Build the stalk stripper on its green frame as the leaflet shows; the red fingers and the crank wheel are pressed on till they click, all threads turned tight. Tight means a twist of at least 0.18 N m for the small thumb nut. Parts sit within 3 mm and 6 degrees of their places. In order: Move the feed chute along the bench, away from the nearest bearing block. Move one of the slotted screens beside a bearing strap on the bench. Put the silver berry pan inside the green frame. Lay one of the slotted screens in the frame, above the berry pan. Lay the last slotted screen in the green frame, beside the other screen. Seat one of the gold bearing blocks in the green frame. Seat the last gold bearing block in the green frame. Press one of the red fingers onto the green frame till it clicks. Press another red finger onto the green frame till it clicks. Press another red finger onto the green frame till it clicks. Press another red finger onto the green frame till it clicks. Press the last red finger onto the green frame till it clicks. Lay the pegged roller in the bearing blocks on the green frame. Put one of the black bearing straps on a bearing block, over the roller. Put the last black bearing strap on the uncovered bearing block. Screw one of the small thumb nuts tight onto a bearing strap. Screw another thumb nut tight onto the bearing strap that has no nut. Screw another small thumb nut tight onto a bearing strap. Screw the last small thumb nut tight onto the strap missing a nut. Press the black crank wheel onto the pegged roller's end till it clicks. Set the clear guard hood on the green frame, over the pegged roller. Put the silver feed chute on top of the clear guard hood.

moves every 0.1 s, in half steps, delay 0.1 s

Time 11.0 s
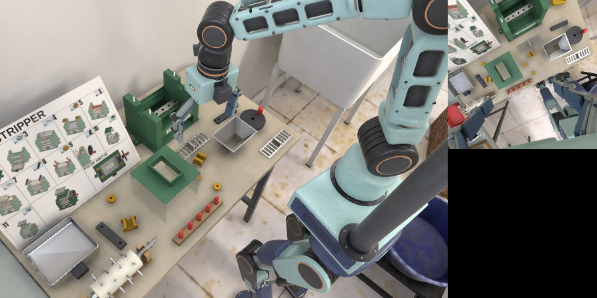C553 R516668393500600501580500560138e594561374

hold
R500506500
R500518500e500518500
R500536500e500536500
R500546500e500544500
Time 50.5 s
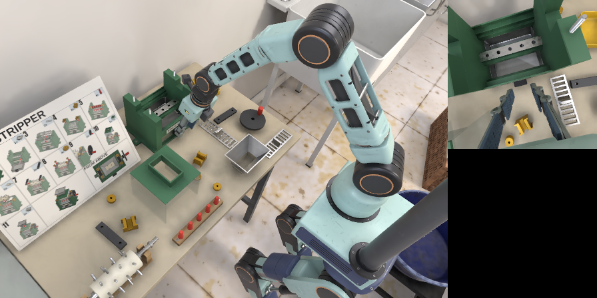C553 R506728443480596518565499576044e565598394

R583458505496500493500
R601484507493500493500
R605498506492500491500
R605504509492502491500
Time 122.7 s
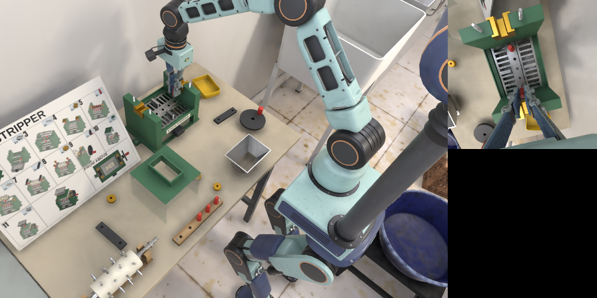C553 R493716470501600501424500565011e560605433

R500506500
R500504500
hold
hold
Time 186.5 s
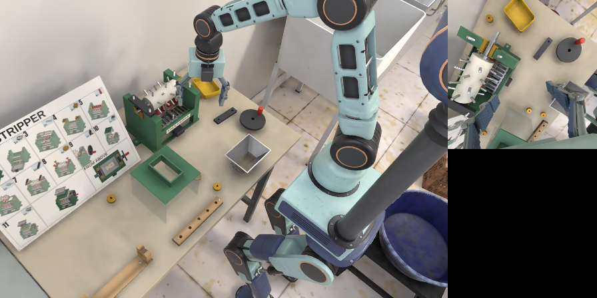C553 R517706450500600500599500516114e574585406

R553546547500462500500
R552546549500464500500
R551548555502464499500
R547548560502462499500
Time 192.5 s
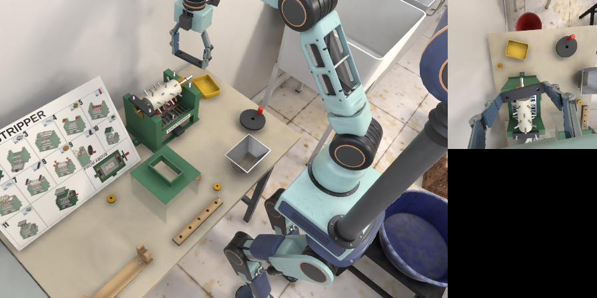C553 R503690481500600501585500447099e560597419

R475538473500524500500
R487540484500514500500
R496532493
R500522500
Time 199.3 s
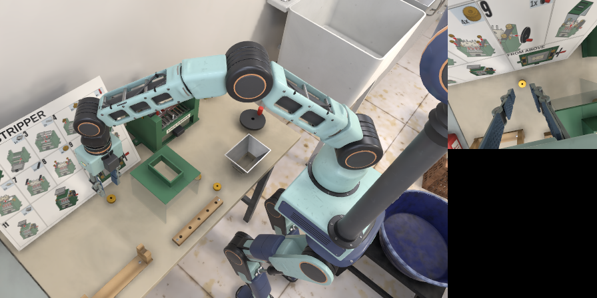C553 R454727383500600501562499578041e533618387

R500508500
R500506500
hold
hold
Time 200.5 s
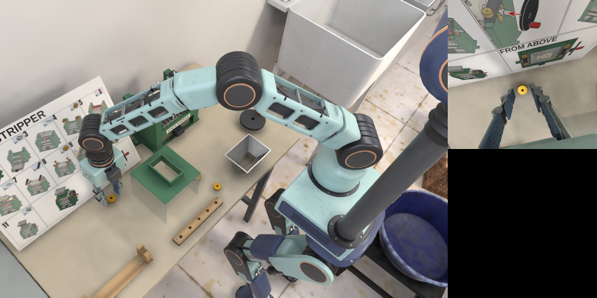C553 R454741382500600500562500579041e529625387

R500510500
R500506500
R500504500
R500502500500500500460
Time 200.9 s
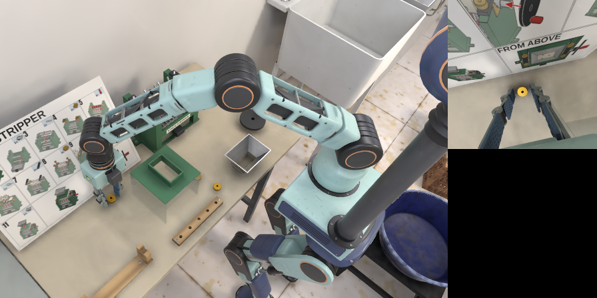C553 R454742382500600500562500579041e528626387

hold
hold
hold
hold
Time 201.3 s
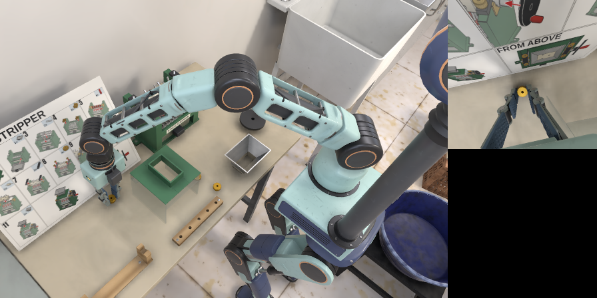C553 R454743382500600500562500579023e528626387

hold
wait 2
R500476500
R501448502500498500500
R505420511500492500500
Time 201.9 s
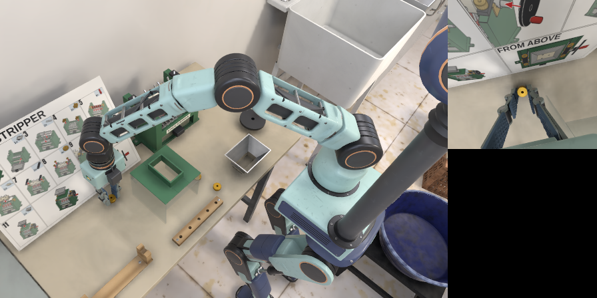C553 R454739382500600500562500579023e530623387

R509408521500486500500
R514410536500478500500
R519422547500470500500
R521434553500466500500
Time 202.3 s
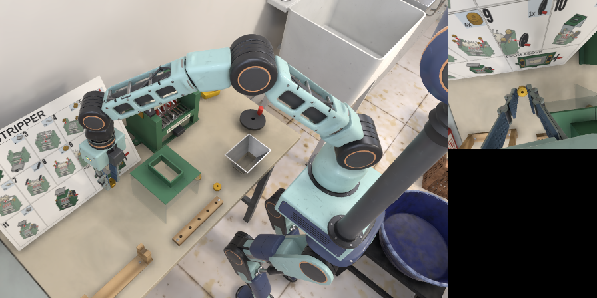C553 R456723387499600500553500585023e535614390

R522444555501464497500
R522452555501464497500
R522452555500466500500
R522450555500466500500
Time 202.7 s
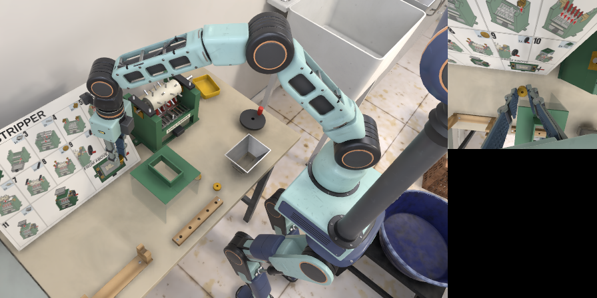C553 R461708400500600500525500597023e544605399

R521450553500464500500
R521452553502464499500
R524452554502464499500
R522450555500464500500
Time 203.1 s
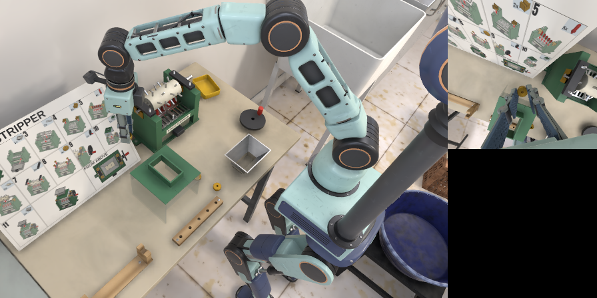C553 R466699411499600500502500600023e549601404

R522452555500466500500
R521452556500466500500
R522454555500464500500
R522460555500464500500
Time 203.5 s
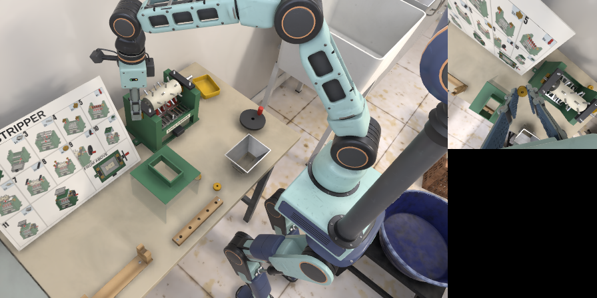C553 R471687424499600500472499596023e557596410

R521472553500466500500
R519502550502468499500
R518530545502470499500
R512552528500482500500
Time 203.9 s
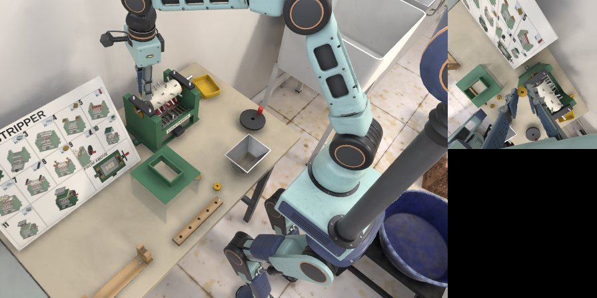C553 R476684436500600501448499586023e559596416

R505556511500494500500
R500546500
R500532500
R500518500
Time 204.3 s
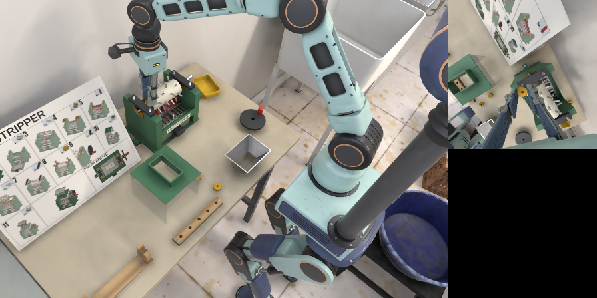C553 R477695438500600500444500583023e558598417

R500510500
R500506500
R500504500
R500502500
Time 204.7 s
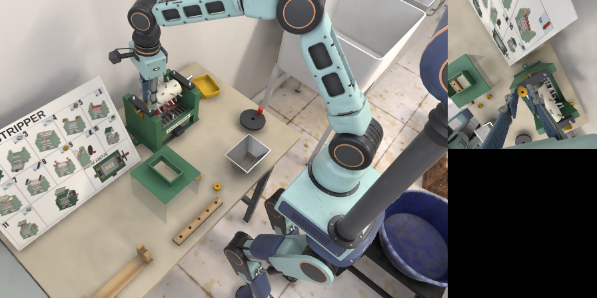C553 R477697438500600500444500583023e557598418

hold
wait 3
R500502500
R500508500
R500512500
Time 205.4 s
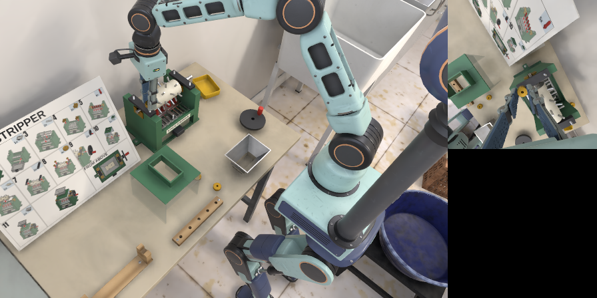C553 R477697438500600500444499583023e557598418

R500510500
R500510500
R500512500
R500512500
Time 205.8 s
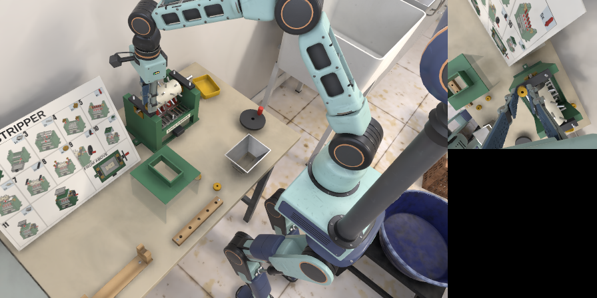C553 R477700438500600500444500583023e557599418

R500510500
R500510500
R500510500
R501512502
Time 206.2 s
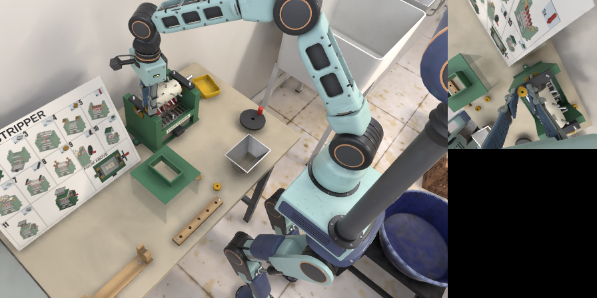C553 R477702438500600501444499583023e556600418

R498500501
hold
hold
hold
hold
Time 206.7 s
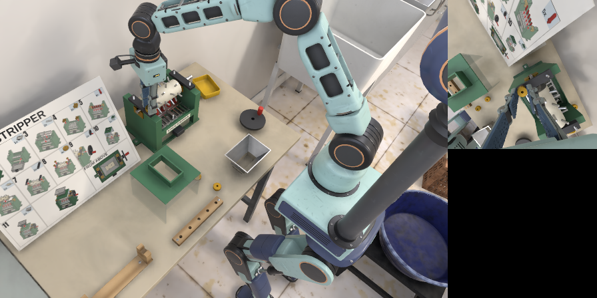C553 R477702438500600500444500583023e556600418

hold
R500502500500506500500
R500502500500544500500
R500502500499588498500
R500502500499606498500
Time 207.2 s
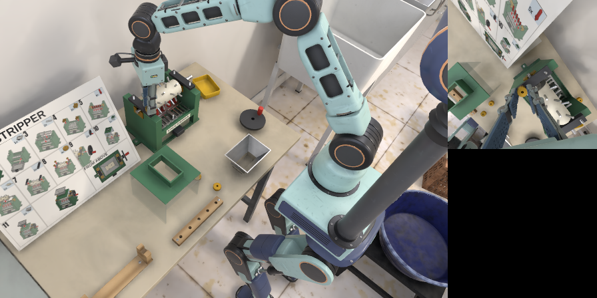C553 R477702438500600500464500593023e556599417

R500502500499608498500
R500502500499610498500
R500502500499608498500
R500502500499608498500
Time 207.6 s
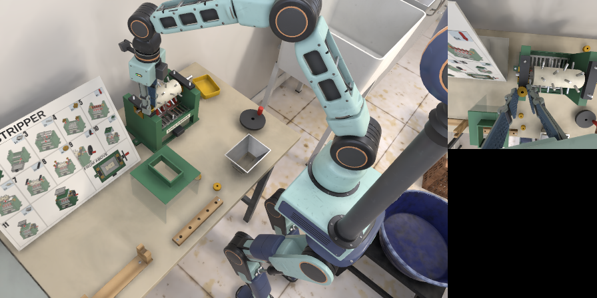C553 R477702438500600500554500584023e553599411

R500502500499608498500
R500502500500610500500
R499502498502610499500
R499502498501608497500
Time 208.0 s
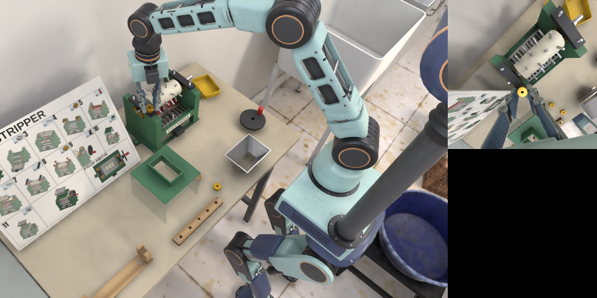C553 R477702438500600500596500528023e552599407

R499504498500608500500
R499504498500608500500
R497504499499608498500
R497504499500608500500
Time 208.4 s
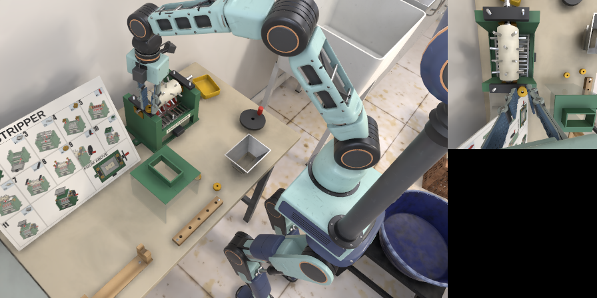C553 R477702438500600500586500448023e550599401

R497504499500608500500
R497504499500608500500
R497504499502608499500
R497504499499608498500
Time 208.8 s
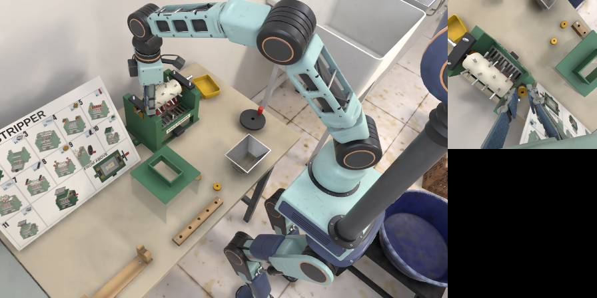C553 R477702438500600501510501400023e547601395

R497504499499600498500
R497504499500564500500
R497504499500522500500
hold
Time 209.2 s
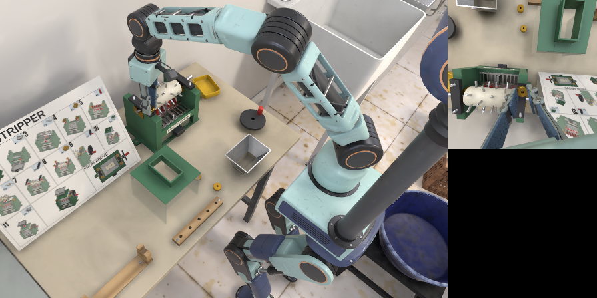C553 R477702438500600500462500407023e545602392

hold
R500500500500500500500
hold
hold
hold
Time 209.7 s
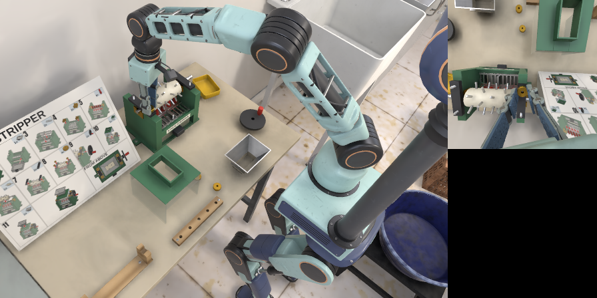C553 R477702438500600500462500408023e545602391

R497502499500454500510
R497504499500410500500
R497504499500396500500
R501500502501396502500
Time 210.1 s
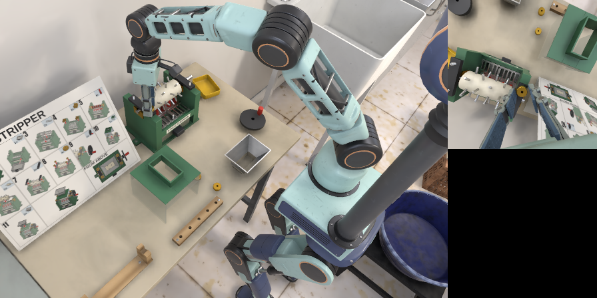C553 R477702438501600500504500400033e546602394

R501498502501396502500
R500498500500396500500
R500500500500394500500
R500500500498396501500
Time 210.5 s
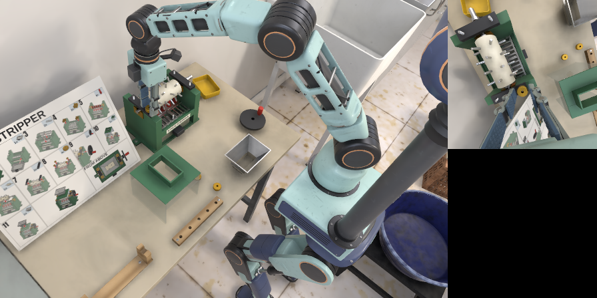C553 R477702438500600501580500440033e549600400

R500500500498396501500
R500500500500396500500
R500500500500396500500
R500500500500398500500
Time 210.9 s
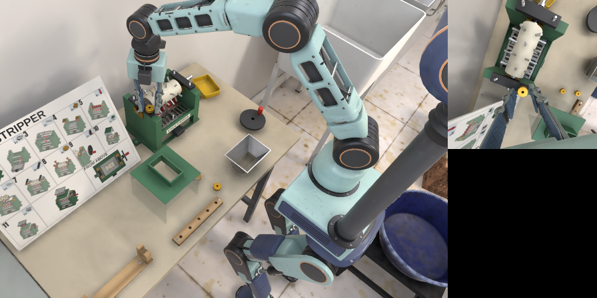C553 R477702438500600501600500505033e551599404

R501500502500398500500
R500500500500396500500
R500500500498396501500
R500500500498398501500
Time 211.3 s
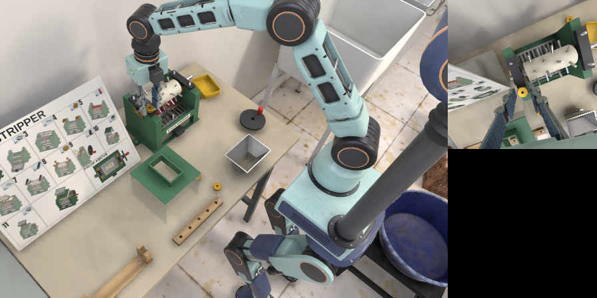C553 R477702438500600501567499574033e553599409

R503500501500396500500
R502500499500396500500
R500500500500396500500
R498500501500396500500
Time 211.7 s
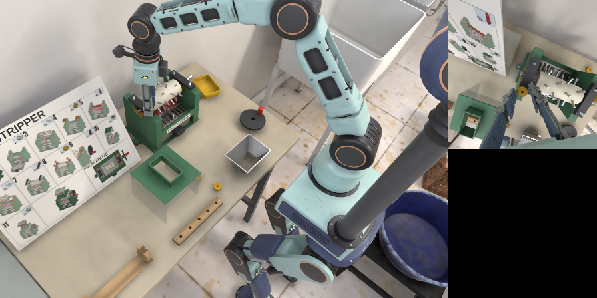C553 R477702438500600500485500599033e555599416

R500500500500396500500
R500500500499396503500
R500500500499398503500
R501500502500398500500
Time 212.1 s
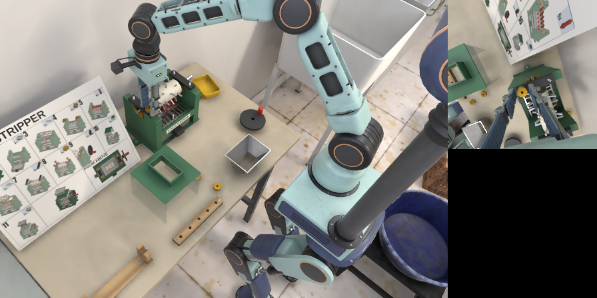C553 R477702438500600500425500566033e556600420

R500500500500396500500
R500500500500396500500
R500500500500398500500
R500500500500398500500
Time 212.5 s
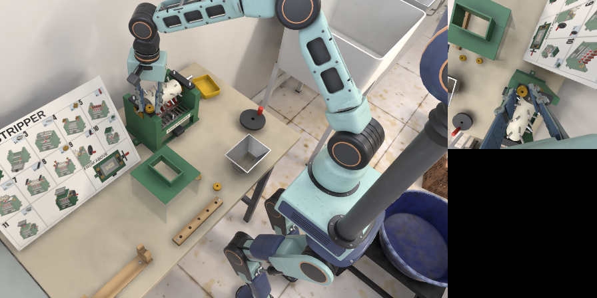C553 R477702438500600501400501494033e558602425

R500500500498396501500
R500498500499410503481
R500500500501484502500
R502502499500560500500
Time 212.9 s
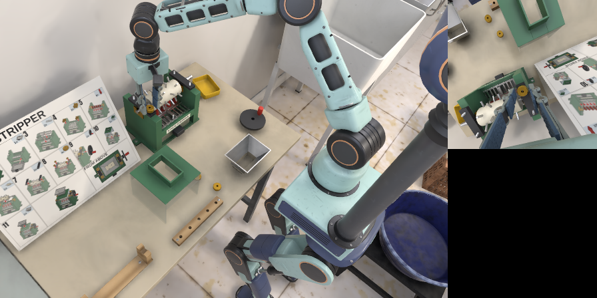C553 R477702438500600501425500434033e560604430

R499500498499598498500
R500498500499604498500
R500500500500604500500
R500500500502604499500
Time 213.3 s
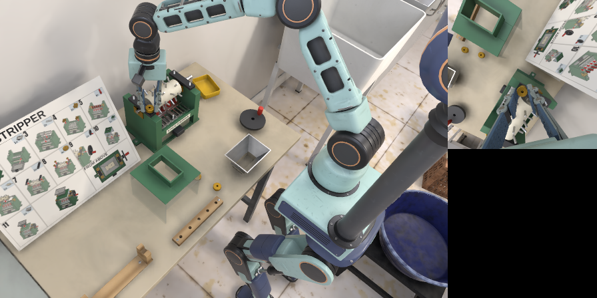C553 R477702438500600500400500509025e558601425

R500502500501604497500
R500502500500602500500
R500502500500604500500
R499502498499604498500
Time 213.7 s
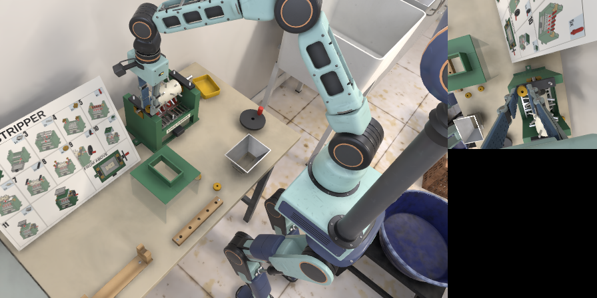C553 R477702438500600500429499570024e557600420

R497502499499604498500
R497502499499602498500
R498502501500604500500
R498502501500606500500
